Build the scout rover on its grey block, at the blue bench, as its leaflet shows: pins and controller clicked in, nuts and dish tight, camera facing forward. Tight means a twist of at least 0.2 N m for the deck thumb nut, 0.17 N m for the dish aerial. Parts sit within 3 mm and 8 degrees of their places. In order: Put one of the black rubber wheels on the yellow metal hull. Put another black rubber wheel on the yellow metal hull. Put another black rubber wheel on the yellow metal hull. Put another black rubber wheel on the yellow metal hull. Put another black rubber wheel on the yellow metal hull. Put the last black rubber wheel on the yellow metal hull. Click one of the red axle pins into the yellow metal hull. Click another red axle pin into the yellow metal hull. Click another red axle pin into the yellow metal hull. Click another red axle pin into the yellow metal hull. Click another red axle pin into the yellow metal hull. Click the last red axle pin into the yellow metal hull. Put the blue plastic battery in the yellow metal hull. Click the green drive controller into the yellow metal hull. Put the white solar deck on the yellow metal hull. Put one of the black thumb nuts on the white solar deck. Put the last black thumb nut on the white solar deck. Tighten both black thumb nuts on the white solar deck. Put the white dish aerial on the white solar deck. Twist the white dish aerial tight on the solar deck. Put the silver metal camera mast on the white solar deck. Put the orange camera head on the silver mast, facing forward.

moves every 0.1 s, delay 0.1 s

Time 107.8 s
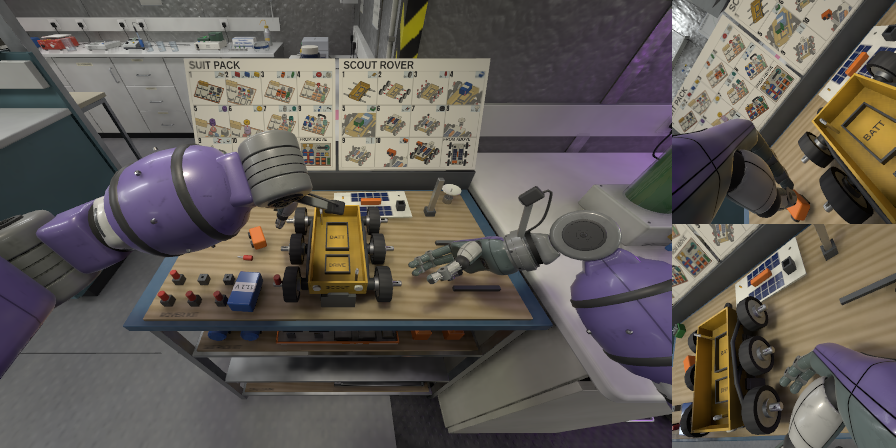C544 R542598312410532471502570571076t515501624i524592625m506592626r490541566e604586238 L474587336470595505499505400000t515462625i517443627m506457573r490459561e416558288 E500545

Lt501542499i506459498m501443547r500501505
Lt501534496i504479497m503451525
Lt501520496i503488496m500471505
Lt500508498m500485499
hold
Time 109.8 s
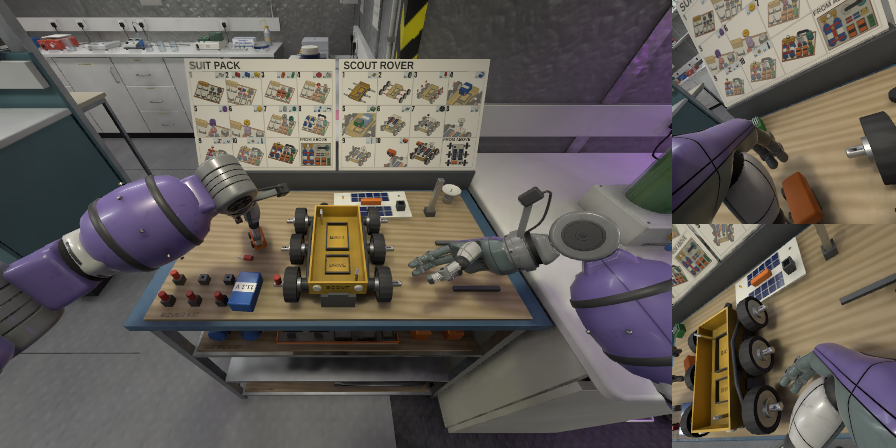C544 R542598312410532471502570571076t515501624i524592625m506592626r490541566e604587238 L452607349500600499542499409077t515499624i524408625m506407625r490460566e406567277 E500545

hold
hold
L501507500t500495500i500506500m500506500
L501514500t500489500i500511500m500511500e500502499
L501516499t500488500i500512500m500512500
L500512500t500499500i499500500m500501500
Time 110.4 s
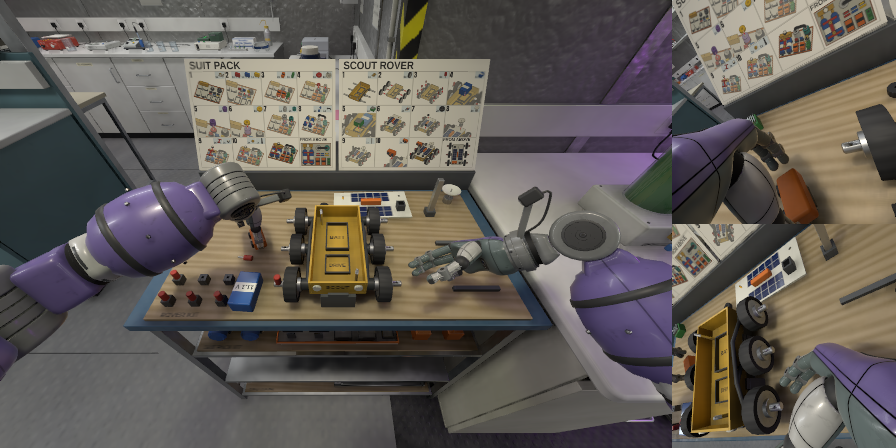C544 R542598312410532471502570571076t515501624i524592625m506592626r490541566e604587238 L453610349500600500541500409067t515494625i524413625m506413625r490460566e406568276 E500545

L500508500t500489499i499505499m500505499r500500499
Lt501474496i499513499m500512498r500500497
L500500500t503459489i499522497m499521495
Lt504461488i499521496m499520494r500500497
Lt504463489i498521496m499520495r500500497
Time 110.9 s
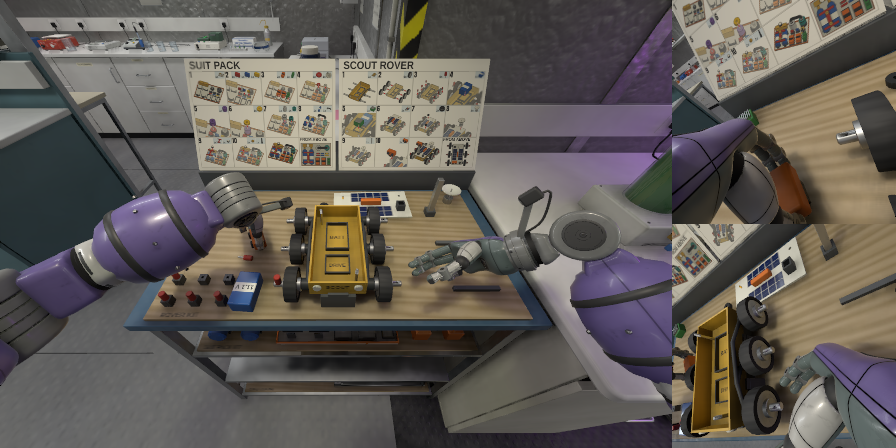C544 R542598312410532471502570571076t515501624i524592625m506592626r490541566e604587238 L453614349500600500542500409051t515485624i524420625m506420625r490460563e407569276 E500545

Lt503469492i499518497m500517496
Lt502476495i499514498m500513497r500500497
Lt501483497i499510499m500510498r500499497
L500498500t500489498i499507499m500506499
L500491502t500492500i500505500m500505500r500499498
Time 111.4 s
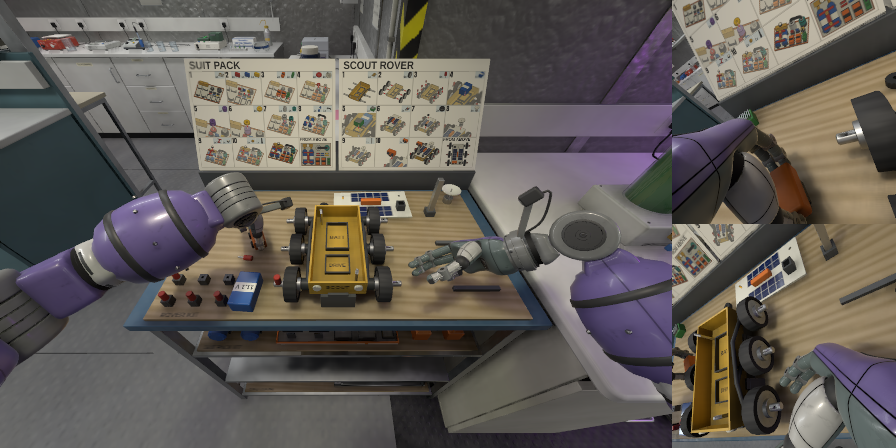C544 R542598312410532471502570571076t515501624i524592625m506592626r490541566e604587238 L453614349500600500542500409051t515486624i524420625m506420625r490459559e407569276 E500545

L500484506t500494500i500504500m500504500r500499498
L500485518t501491500r500499499
L500490530501500500500t501486498i499506499m500506498
L500497535t501480497i499509499m499509498
L500503531
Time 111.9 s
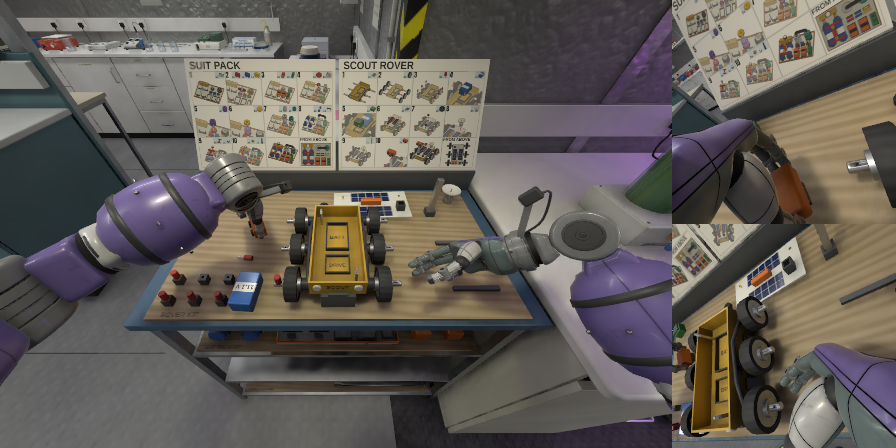C544 R542598312410532471502570571076t515501624i524592625m506592626r490541566e604587238 L453608356500600500542500409052t515487625i524420625m507420625r490458557e410566280 E500545

L500510519t501481497r500499499
L500514508t501482497m500509498
L500513501t501483497
L500509500
Lt501484498m500508499
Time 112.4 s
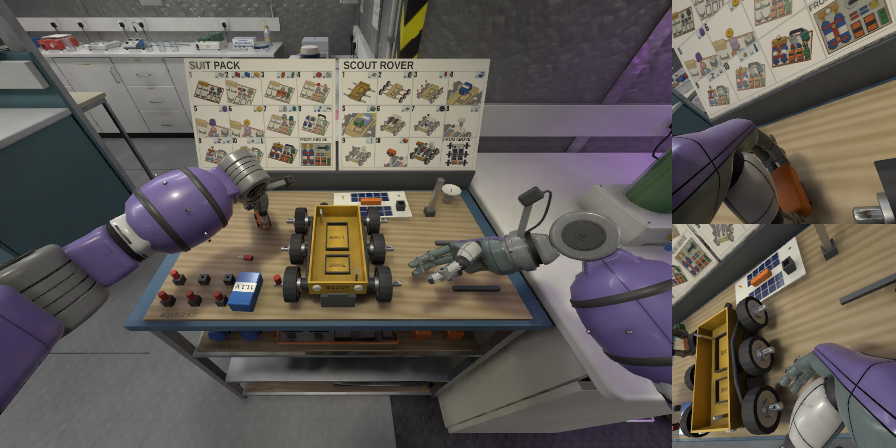C544 R542598312410532471502570571076t515501624i524592625m506592626r490541566e604587238 L453613365500600501542500409051t515486624i523420625m506420625r490457556e416567283 E500545

Li499508499
Lt501485498
hold
Lt501489499i500506500m500506499
Lt500496500i500502500m500502500
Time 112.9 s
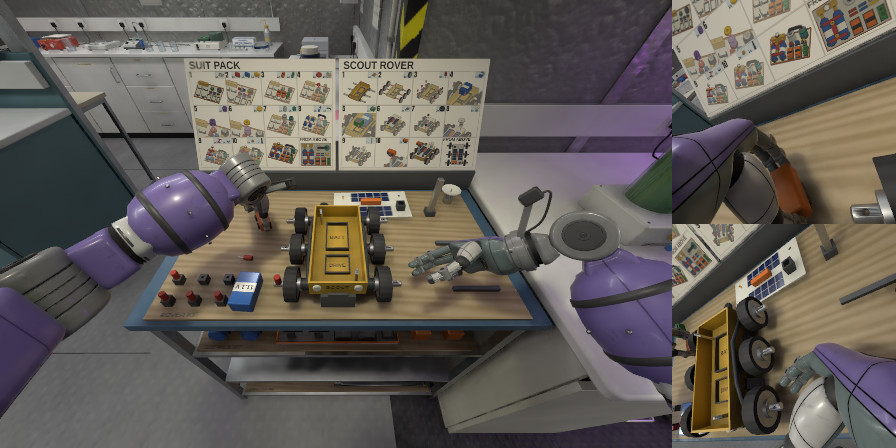C544 R542598312410532471502570571076t515501624i524592625m506592626r490541566e604587238 L453614365500600501542501409051t515487624i523421625m506420625r490457556e416568283 E500545

L500500500500501500500t500501500i500499500m500499500e497497501
Lt500501500i500499500m500499500
L499499500t500501500i500498500m500498500
L499496500t500502500i500497500m500497500
L500492500t500506500i500494500m500494500r500501502
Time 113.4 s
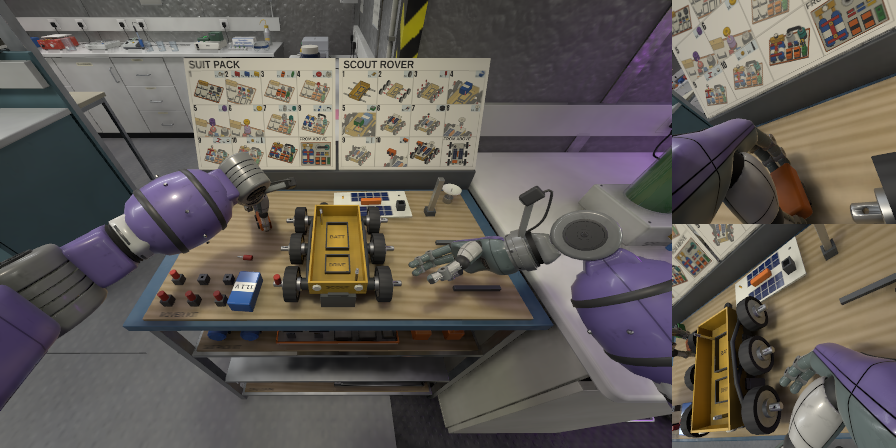C544 R542597312410532471502570571076t515501624i524592625m506592626r490541566e605586238 L453613365500600501541501409055t515489624i523419626m506419626r490457556e415567283 E500545

L499486499t500510500i500490500m500490500r500501505
L496482497t500509500i500491500m500491500r500503506
L490479493r500502507
L484479489
L483482489500499500500r500500503
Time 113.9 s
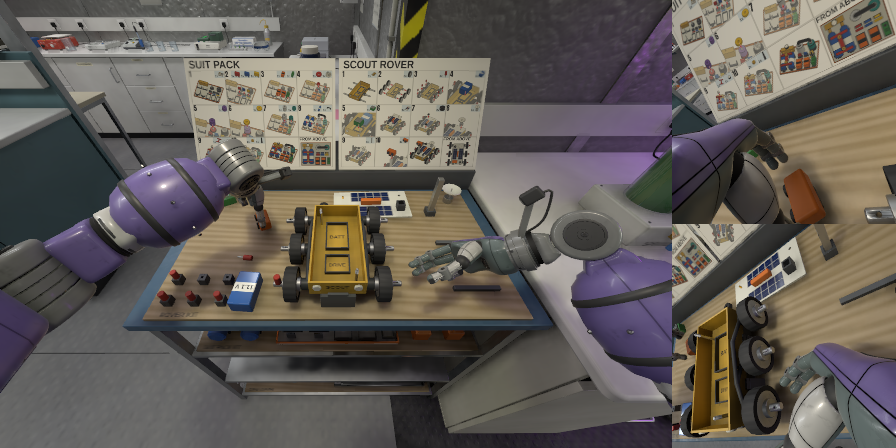C544 R542597312410532471502570571076t515501624i524592625m506592626r490541566e604586238 L451606364500600501541501409076t515499624i523408626m507408626r490460562e412564282 E500545

L487487492r500500502
L493493496
hold
hold
hold
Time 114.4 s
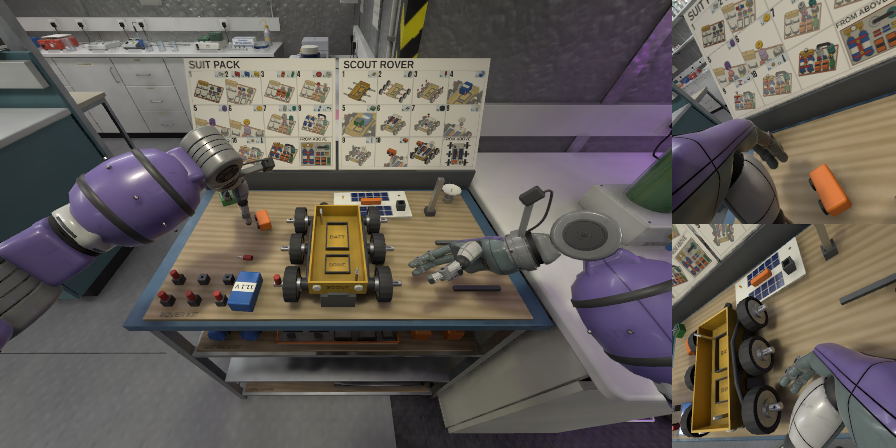C544 R542597312410532471502570571076t515501624i524592625m506592626r490541566e604586238 L445600360500600501542501409078t515500624i523407626m507407626r490460566e407562280 E500545

Li500499500m500501500
Lt500503500i498496500m499513497
Lt500507500i495491500m498536482
Lt500511499i493489498m499543463
Lt500509499i494492498m501533454
Lt500506499
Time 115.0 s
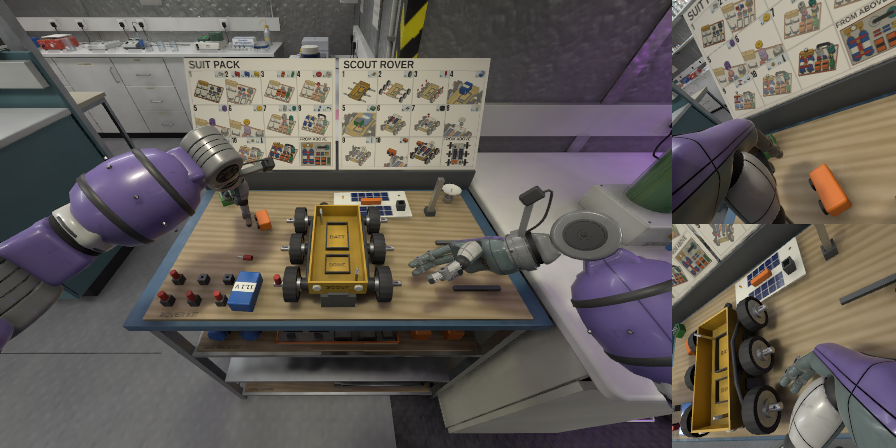C544 R542597312410532471502570571076t515501624i524592625m506592626r490541566e605586238 L445600360500600501542501409071t515509624i518398625m505448599r490460566e407562280 E500545

hold
Lm500501496
hold
L500501498500502501500t500493502i499505502m500500499
L501503494499504503500t500487502i500511502
L501505490499507505500t500486501i500511501
